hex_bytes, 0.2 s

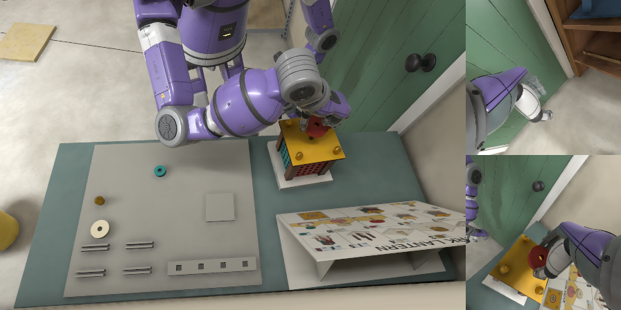R 216 528 364, 0 100 0, 97 0 23, 51, tips 14 13 125, 24 78 126, 6 80 125, -10 43 56. L 322 1101 722, -8 100 2, -97 -8 24, 40, tips 15 -19 124, 21 -74 125, 4 -74 125, -12 -75 122. Base. Camera 1572, 2 89 46, 100 -2 0

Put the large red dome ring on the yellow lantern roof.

81083E8228008008009F780080080080080080080080080080080080080080080080080080094E800800800800800800800800800800800800800800800
